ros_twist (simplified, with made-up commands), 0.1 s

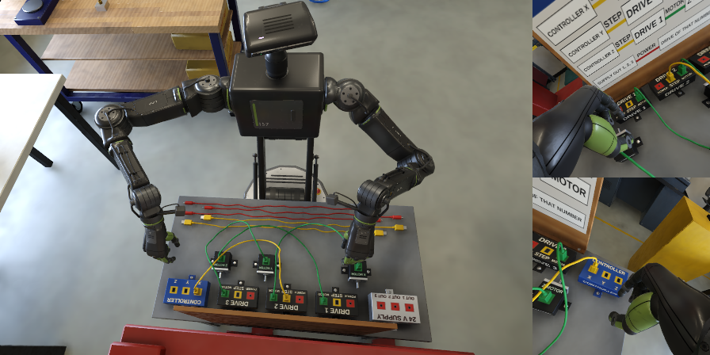R 514 -311 148, -4 17 -98, 99 -12 -6, 16, tips 14 25 124, 15 69 125, 6 44 74, -10 40 66, -21 39 60. L 495 217 170, 2 -17 -99, -100 5 -3, 16, tips 15 -25 124, 15 -69 125, 6 -43 74, -10 -40 66, -21 -39 60. Base. Camera 756 77 1137, -46 -10 -88, -8 99 -8

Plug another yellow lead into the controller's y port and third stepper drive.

right_twist: {linear: {x: -0.116, y: -0.001, z: -0.027}, angular: {x: -0.68, y: 0.03, z: 0.08}}
right_gripper: {position: 0.016}
right_thumb: {thumb_x: 0.000, thumb_y: 0.000, thumb_z: 0.000}
right_index: {index_x: 0.000, index_y: 0.000, index_z: 0.000}
right_middle: {middle_x: 0.000, middle_y: 0.000, middle_z: 0.000}
right_ring: {ring_x: 0.000, ring_y: 0.000, ring_z: 0.000}
right_little: {little_x: 0.000, little_y: 0.000, little_z: 0.000}
left_twist: {linear: {x: -0.171, y: 0.166, z: -0.007}, angular: {x: 0.70, y: 0.01, z: 0.01}}
left_gripper: {position: 0.016}
left_thumb: {thumb_x: 0.000, thumb_y: 0.000, thumb_z: 0.000}
left_index: {index_x: 0.000, index_y: 0.000, index_z: 0.000}
left_middle: {middle_x: 0.000, middle_y: 0.000, middle_z: 0.000}
left_ring: {ring_x: 0.000, ring_y: 0.000, ring_z: 0.000}
left_little: {little_x: 0.000, little_y: 0.000, little_z: 0.000}
cmd_vel: {linear: {x: 0.000, y: 0.000}, angular: {z: 0.00}}
